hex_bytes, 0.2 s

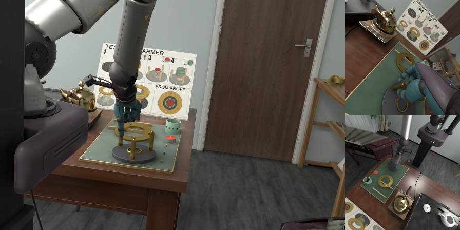R -114 413 1169, 1 100 2, 7 -2 100, 8, tips 10 30 124, 22 61 126, 6 45 67, -10 42 59, -22 40 53. Camera 1271, 3 28 96, 99 -11 0

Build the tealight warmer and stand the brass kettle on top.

801800800800800800FFF7DD8418018277CA8028007FF818801802819800800800
